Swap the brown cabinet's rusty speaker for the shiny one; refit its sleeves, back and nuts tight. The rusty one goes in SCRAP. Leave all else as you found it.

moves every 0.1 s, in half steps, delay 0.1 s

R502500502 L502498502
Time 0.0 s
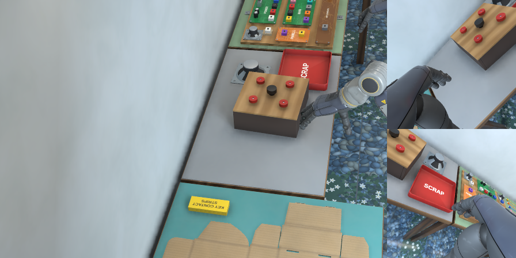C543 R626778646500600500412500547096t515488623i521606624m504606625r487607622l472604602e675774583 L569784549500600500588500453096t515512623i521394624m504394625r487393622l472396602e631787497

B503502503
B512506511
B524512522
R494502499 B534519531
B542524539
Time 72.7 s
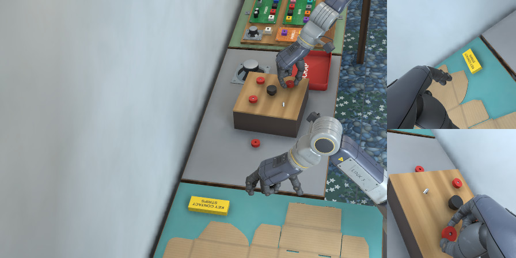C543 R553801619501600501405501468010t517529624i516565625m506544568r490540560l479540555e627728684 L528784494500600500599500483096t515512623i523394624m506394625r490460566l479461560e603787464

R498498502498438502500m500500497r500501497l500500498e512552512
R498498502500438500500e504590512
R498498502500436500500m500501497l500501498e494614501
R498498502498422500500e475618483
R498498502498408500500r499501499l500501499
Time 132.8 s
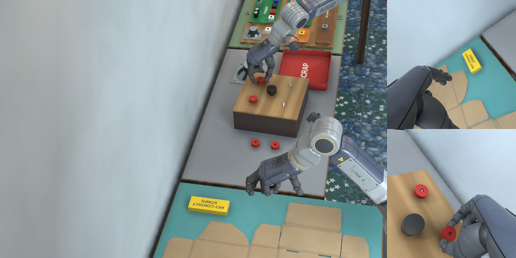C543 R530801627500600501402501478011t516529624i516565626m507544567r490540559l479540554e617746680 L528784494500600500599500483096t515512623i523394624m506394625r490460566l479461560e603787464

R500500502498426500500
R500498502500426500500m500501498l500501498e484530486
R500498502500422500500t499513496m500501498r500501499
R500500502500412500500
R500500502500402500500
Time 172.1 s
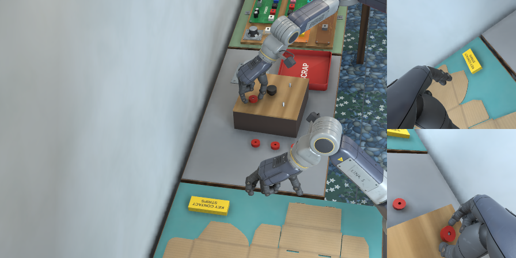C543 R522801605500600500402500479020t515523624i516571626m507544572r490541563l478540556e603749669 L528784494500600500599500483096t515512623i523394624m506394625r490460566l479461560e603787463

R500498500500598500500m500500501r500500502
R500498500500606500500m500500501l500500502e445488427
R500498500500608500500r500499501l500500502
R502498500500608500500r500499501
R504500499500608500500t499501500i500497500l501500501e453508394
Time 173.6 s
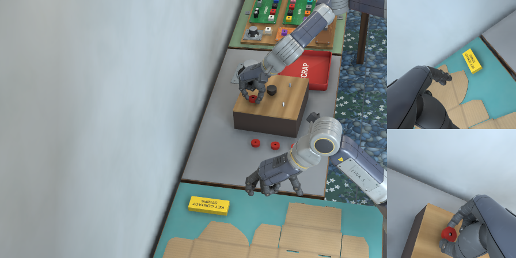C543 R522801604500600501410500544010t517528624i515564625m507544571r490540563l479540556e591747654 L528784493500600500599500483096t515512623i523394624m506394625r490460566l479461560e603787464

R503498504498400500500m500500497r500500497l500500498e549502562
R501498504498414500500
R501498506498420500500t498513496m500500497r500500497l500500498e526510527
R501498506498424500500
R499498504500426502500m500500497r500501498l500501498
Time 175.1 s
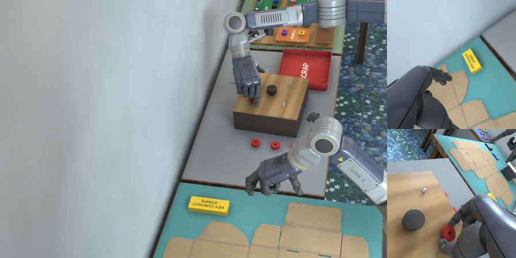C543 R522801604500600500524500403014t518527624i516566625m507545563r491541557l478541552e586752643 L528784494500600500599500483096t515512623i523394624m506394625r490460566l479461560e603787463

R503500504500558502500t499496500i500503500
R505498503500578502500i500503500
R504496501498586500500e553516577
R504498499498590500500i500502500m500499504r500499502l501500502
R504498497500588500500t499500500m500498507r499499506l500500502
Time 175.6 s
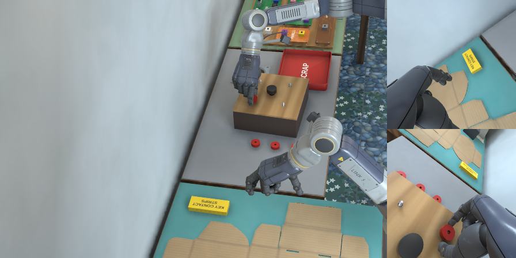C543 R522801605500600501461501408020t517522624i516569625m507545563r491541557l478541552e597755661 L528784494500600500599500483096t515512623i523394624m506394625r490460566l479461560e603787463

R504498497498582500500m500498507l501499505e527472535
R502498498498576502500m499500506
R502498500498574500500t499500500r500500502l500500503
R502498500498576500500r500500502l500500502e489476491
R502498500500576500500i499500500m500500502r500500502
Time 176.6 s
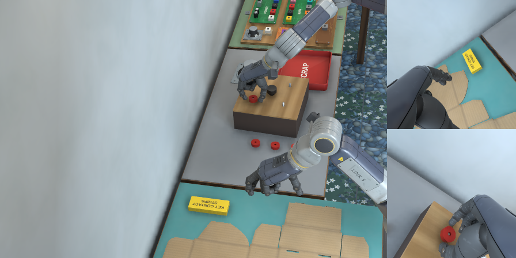C543 R522801605500600500409500542020t515522624i515571625m506543574r490540566l478539559e595744659 L528784494500600500599500483096t515512623i523394624m506394625r490460566l479461560e604787464

R502498500500608500500e452508400
R504498499500602500500t499505500i500495500
R506500501502582498500
R506502501502552498500t500504500i500494500e484506444
R504500501500508500500t500504500i500495500
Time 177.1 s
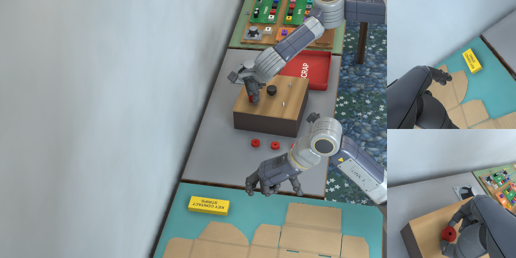C543 R522801604500600500475500597014t515526624i515567626m506543574r490540566l478539559e583746635 L528784493500600500599500483096t515512623i523394624m506394625r490460566l479461560e604787464

R502498502500466500500t500501500i500498499
R502498502500428500500t501505499i501492498m500501499r500500499l501500499e519488564
R502498502498402500500t501511497i502488496m500500497r500500497l501500497
R502500502498394500500t500513496i502486496e544492597
R502500502500392500500t500514496i502486496m500500497r500500497l501500497
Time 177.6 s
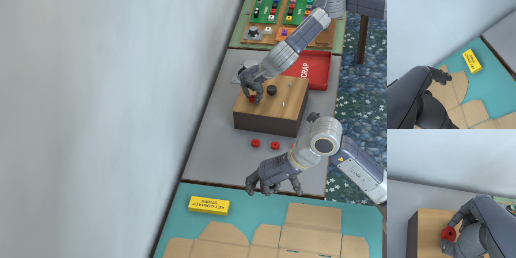C543 R522801604500600500428500569011t516528624i515564625m506543572r490540564l479539557e587744646 L528784494500600500599500483096t515512623i523394624m506394625r490460566l479461560e603787463

R502498502500392500500m500500497r500500497e554502583
R502498502500396500500m500500497r500500497l501501498e550498568
R502498502498408500500m500500497r500500497l500500498e541496551
R502498502498418500500
R501498504498422500500t499514496m500500497r500501497l500500498
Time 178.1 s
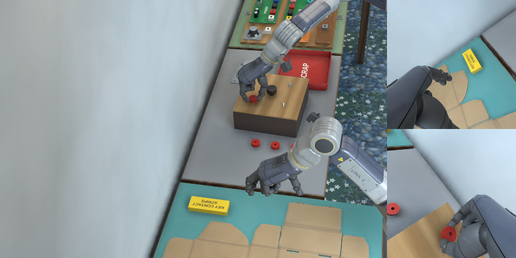C543 R522801604500600501402500481010t516529624i515564625m506544568r490540560l479539554e600743667 L528784494500600500599500483096t515512623i523394624m506394625r490460566l479461560e603787463

R501498504498426500500
R500498502498426500500m500500497l500501499
R498500502500422500500e487538480
R498498502500418500500m500501498r499501499l500501499
R498498502500416498500
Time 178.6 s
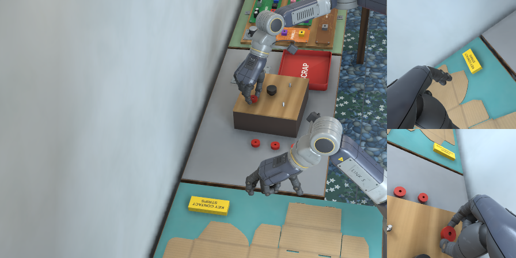C543 R522801604500600501441501419010t517528624i515564625m506544564r490541557l479540552e602752668 L528784494500600500599500483096t515512623i523394624m506394625r490460566l479461560e603787463

R498500502500412498500e448500433
R498500502500410498500t497513497i502488497r500501499l500501500
R498498502500420498500t499506499i501494499r500501500
R500500502500434500500t500499500i500499500r500499500l500499500
R502500500498458500500t499498500i500501500r500499500l500499500
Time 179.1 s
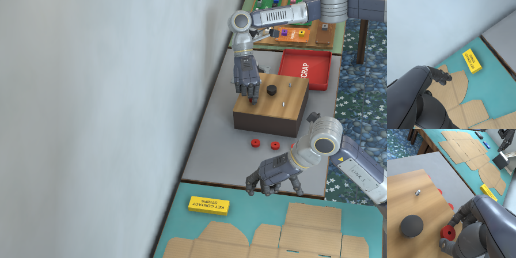C543 R522801605500600501516501401011t518529624i515565626m506545563r490542556l478541551e589752649 L528784494500600500599500483096t515512623i523394624m506394625r490460566l479461560e603787463

R502498500500482498500t498496500i500502500
Rt498496500i500503500
Ri500503500
Rt499498500m500499503r500499502l501500502
Ri500502500m500499507r500499506l501499503
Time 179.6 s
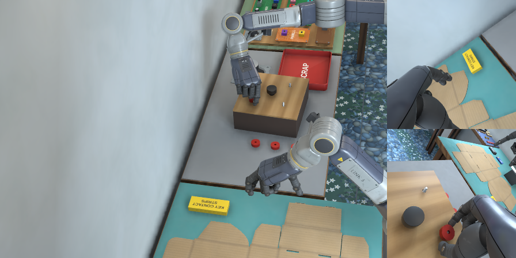C543 R521801604500600500529500404018t517523624i515569626m506544563r490541556l478540551e585750640 L528784494500600500599500483096t515512623i523394624m506394625r490460566l479461560e603787463

R504500501t499499500m500498507r500500505
R506500501t499499500m500500506r500500503l500499505
Rm500500502r500500502
Rm500500502r500500502l501500504
Rm500500502r500500502l501500502
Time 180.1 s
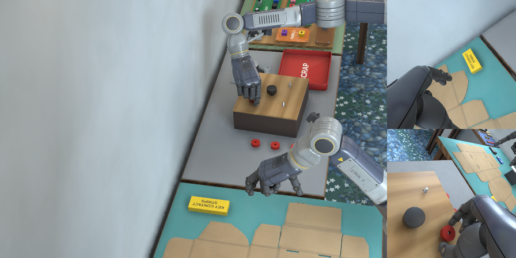C543 R522801605500600501529500404020t516522624i515571626m507543572r490540563l478539558e585750641 L528784494500600500599500483096t515512623i523394624m506394625r490460566l479461560e603787463

Rr500500502
R504498501500504500500m500501502r500500502
R504498501500518500500
R504498501500536500500e524508553
R505500503500558502500
R504500501498578502500
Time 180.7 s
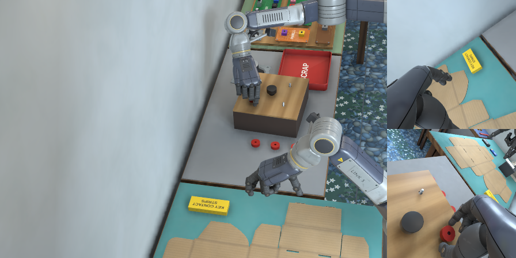C543 R522801604500600501515501401020t516522624i515571626m507543574r490540566l479539559e588751647 L528784493500600500599500483096t515512623i523394624m506394625r490460566l479461560e603787463

R502498502498586500500
R502496500498588500500e547496562
R504496497498588500500
R504498499498582500500
R502498500498576500500e513460518
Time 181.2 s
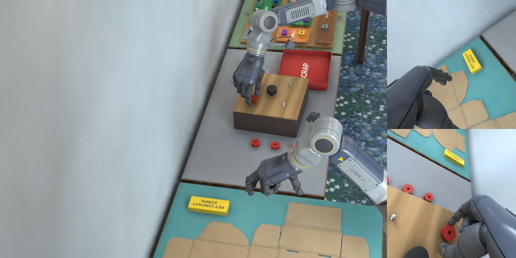C543 R522801605500600501439501420020t516522624i515571626m507543574r490540566l479539559e602752667 L528784494500600500599500483096t515512623i523394624m506394625r490460566l479461560e603787463

R502498498500576500500e503460508
R502500500500576500500
R502500498500576500500
R502496500500580500500
R502498500498590500500
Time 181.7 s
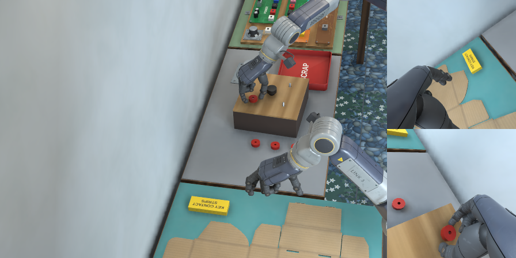C543 R522801605500600501402501481020t516522624i515571626m507543574r490540566l479539559e601743668 L528784494500600500599500483096t515512623i523394624m506394625r490460566l479461560e603787463

R500498500498598502500e451488436
R500498500500604500500
R502498500502608500500e444504405
R502500500500608500500
R502500502500602500500t499505500i500494500e460512403
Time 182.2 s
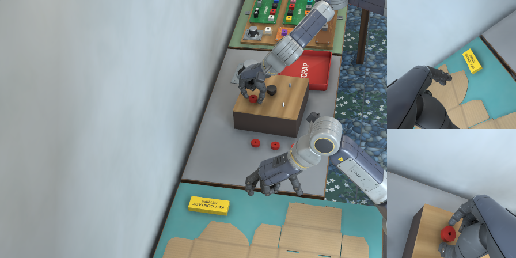C543 R522800604500600500426500568020t516522624i515571626m507543574r490540566l479539559e589741650 L528784494500600500599500483096t515512623i523394624m506394625r490460566l479461560e603787463

R506502501500582498500
R506500499500552498500t500505500i500493500
R504500501500508498500t500504500i500498499
R502500502500466500500t500503499i500494498
R502500502500428500500t500507498i501489497m500500497r500501498l500501498e519488566
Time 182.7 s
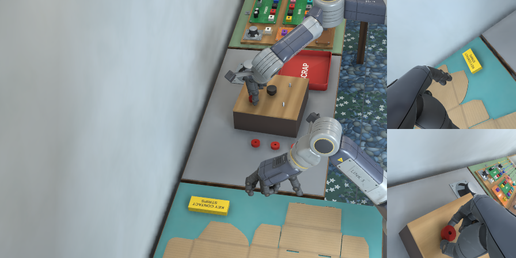C543 R522801604500600500477500597013t515528624i515567626m507544574r490540566l479539559e583743634 L528784493500600500599500483096t515512623i523394624m506394625r490460566l479461560e603787463

R502498502500402500500t500506498i501490498r500500497l501500497
R504498501500392500500t500505499i501493499m500500497r500500497l501500497e544484595
R504500499500392500500t500507498i501492498m500500497r500500497l500500498
R504498499498392500500t500508498i502491497m500500497r500500497l500500498e554504583
R502498500498396500500t500509498i502489497m500500497r500500497l500500498e554500571
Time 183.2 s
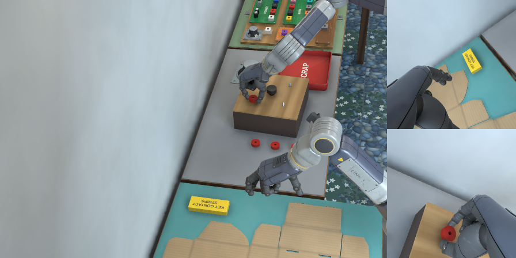C543 R522801604500600501410500544012t516528624i515566626m507544570r490540562l479539556e592740656 L528784494500600500599500483096t515512623i523394624m506394625r490460566l479461560e603787463

R502500502498408500500t500510498i502487497m500500497r500500497l501501498e541500549 Le498500502
R504498501498418500500t500512497i502486496m500500497r500501497l501501498
R502498500498424500500t500512497i502485496m500500497l500501498
R500498500498428500500m500500497
R502498502498428500500t501510497i502487496m500501498r499501499l500501499
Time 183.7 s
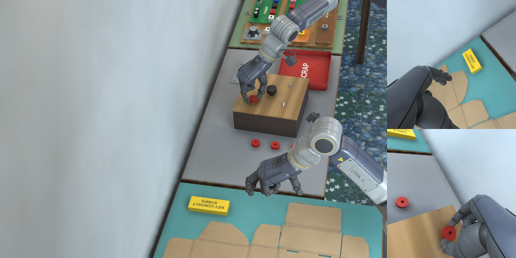C543 R522801604500600501409500460011t515529624i515566625m507544565r490541558l479540553e603743669 L528784494500600500599500483096t515512623i523394624m506394625r490460566l479461560e603787464

R502500502500426500500t500506498i501492498m500501498l500501499e488538484
R502498502500420500500t500504499i501494499m500501500r500502499
R502498502500416500500t500505499r500501500
R502500502500412500500m500500501l500500501
R500500502502408502500i501493498m500499501r500500501
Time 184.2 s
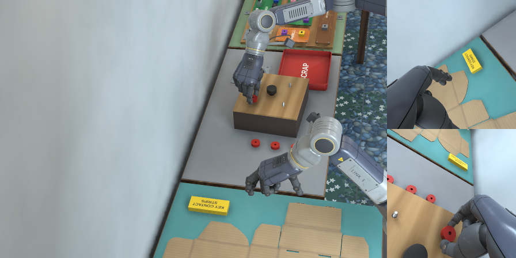C543 R522801604500600500459500409013t515528624i515566626m507545563r490542557l478542551e599753664 L528784494500600500599500483096t515512623i523394624m506394625r490460566l479461560e603787464

R502500500502416502500t500503499i501496499m500500501
R502500502500432500500t499500500i500501500m500500499r500500499l500500499
R502498502500462500500t500499500i500502500r500500499
R502498502502502502500t500498500i500503500
R503500504502540502500t499497500i500504500e526510555
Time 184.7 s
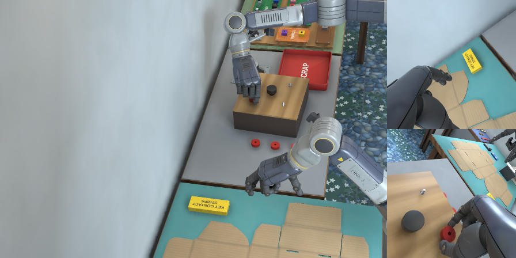C543 R522801604500600499524499403015t516526624i515567626m507545563r490542557l478542551e586751643 L528784493500600500599500483096t515512623i523394624m506394625r490460566l479461560e603787464

R503500504502568500500t499497500i500504500
R505500503500584500500t499498500i500504500m500500503r500499502l501500501
R504498501498588502500i500502500m500499506r500497503l501498503e555510575
R502498500498590502500m499500506r500499506l501497504
R502498500500586500500i500499500m499500506r500500504l500499505e532472542
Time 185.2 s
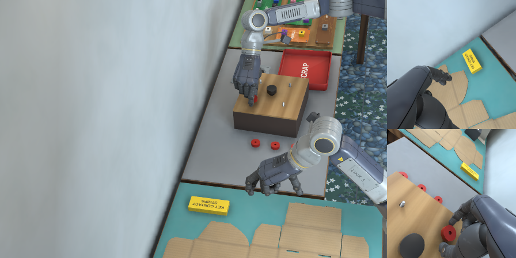C543 R522801605500600501463501407021t515523624i515572626m507544566r490541558l478541553e598754663 L528784494500600500599500483096t515512623i523394624m506394625r490460566l479461560e603787464

R502498500498578500500m500500505r500499503l500500503
R502498500498576500500m500500502r500500502l500500503
R502498500498576500500m500500502r500500502
R502498500500576500500r500500502
R502498500500576500500m500500502r500500502l501500501
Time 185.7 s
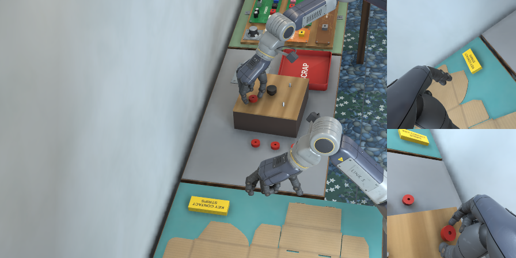C543 R522801605500600500409500459020t515522624i515572626m506544572r490540564l478539558e603745670 L528784494500600500599500483096t515512623i523394624m506394625r490460566l479461560e603787464

R502498500500584500500
R502498500500592500500l500500501
R500500500500600500500e448492429
R500500500500606500500
R502498500500608500500
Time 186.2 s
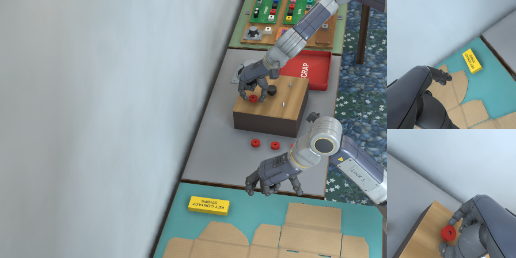C543 R522801605500600500408500540020t515522624i515572626m506544574r490540566l479539560e593741658 L528784494500600500599500483096t515512623i523394624m506394625r490460566l479461560e603787464

R502498500500610500500i500498500e453512397
R504500501500596500500t500504500i500494500
R506500501500572498500
R506502501500534498500t500504500i500494500
R504500501500492500500t500504500i500499499
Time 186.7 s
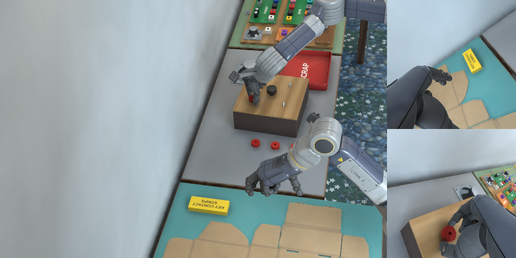C543 R522800604499600500475500597015t515525624i515568626m506544574r490540566l478539560e583744635 L528784493500600500599500483096t515512623i523394624m506394625r490460566l479461560e603787464

R502500502500450500500t500504500i500499499e512486545
R502500502500414500500t499500500i500496499
R504498501500398500500t500505498i501490498m500500498r500500499l500500499
R502498502500392500500t500511497i502486497m500500497r500500497l501500497e545494593
R502500500500392500500t500513496i502485496m500500497e553494588
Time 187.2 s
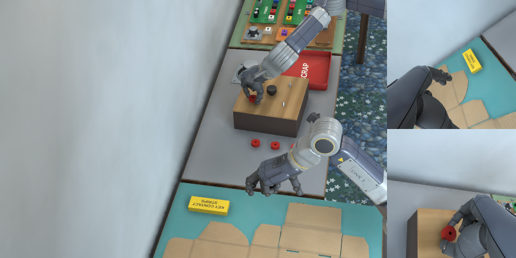C543 R522801605500600500430500571012t516528624i515566625m506544574r490540566l478539560e588742649 L528784493500600500599500483096t515512623i523394624m506394625r490460566l479461560e603787464

R504500499500392500500m500500497r500500497l501501497
R504498499500400500500m500500497r500500497e549500562 Le498502500
R504498499498414500500m500500497r500500497l500500498
R502498502498422498500m500500497r500500497l500500498e524514527
R502498502498424498500
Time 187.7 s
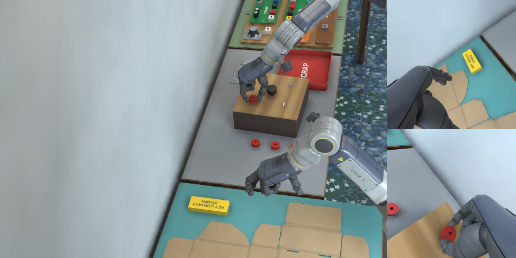C543 R522801604500600501402500482010t516529624i515564625m507544569r490540561l479540555e601741667 L528784494500600500599500483096t515512623i523394624m506394625r490460566l479461560e603787464

R502498500498426500500m500500497r500501497l500501498
R502498502500428500500
R502498502500424500500m500500497l500501498
R502498500500418500500m500501498r499501499
R502498500500414500500
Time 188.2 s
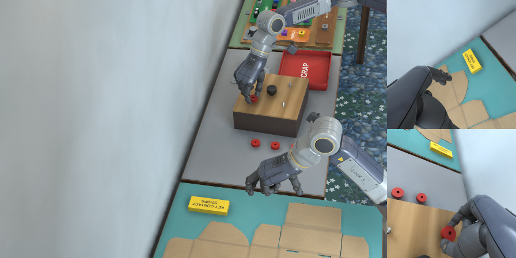C543 R522801604500600500437500422011t516529624i515564625m507544565r491541557l479541552e602752667 L528784494500600500599500483096t515512623i523394624m506394625r490460566l479461560e603787464

R502500502500410500500
R502500502502410502500t500510498i502489497r500501499
R502500502502422502500t500504499i501496499
R502498502500438500500t500499500i500501500r500499500
R502498502500464500500t500498500i500502500r500499501
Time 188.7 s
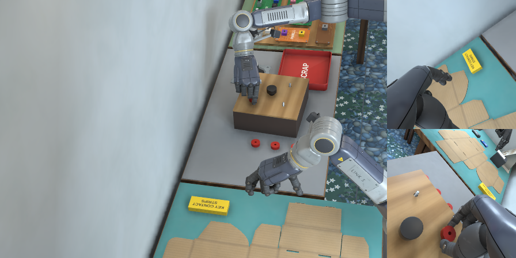C543 R522801604500600500513500401012t516528624i515564625m507545563r490542556l478541551e589752648 L528784494500600500599500483096t515512623i523394624m506394625r490460566l479461560e603787464

Rt499497500i500503500
Rt499497500i500504500
hold
R504500501i500503500m500499505r500500502l500500503
Rt499499500m500500506r500499506l500499503
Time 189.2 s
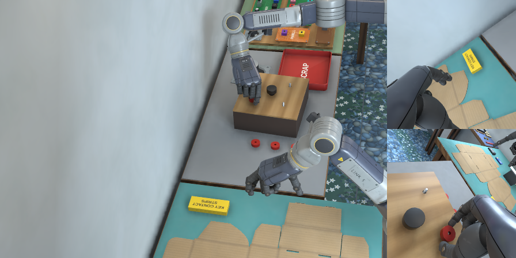C543 R522801604500600500529500404018t516524624i515569625m507545563r490541557l478541551e585750641 L528784494500600500599500483096t515512623i523394624m506394625r490460566l479461560e603787464

R504500501500506500500i500502500m500500506l501497504
R502498502500522500500m500500505r500500503l501498503e512504531
R503498504500542502500m500499505r500500502l501499503
R503500504500566502500r500500502l500500502
R504498501500582500500r500500502l500500502e552516584
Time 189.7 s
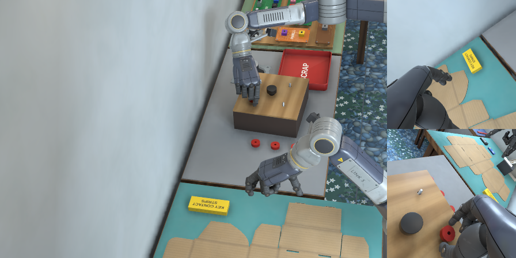C543 R522801604500600501512501401020t515523624i515572625m507544572r490540563l479539557e589752649 L528784493500600500599500483096t515512623i523394624m506394625r490460566l479461560e603787464

R504498501498588500500r500500502
R502498500498590502500l500500501
R504498497498586500500e534478544
R504496497498580500500
R502498500498576500500
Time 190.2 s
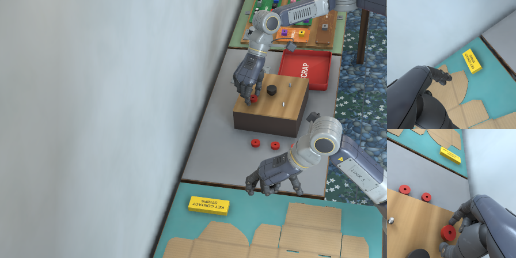C543 R522801605500600501436501424020t515523624i515572625m507543574r490540566l479539559e602752668 L528784494500600500599500483096t515512623i523394624m506394625r490460566l479461560e603787464

R502498500498574500500
R502498500500574500500
R502498500500576500500
R502498500500584500500
R500498500500592500500
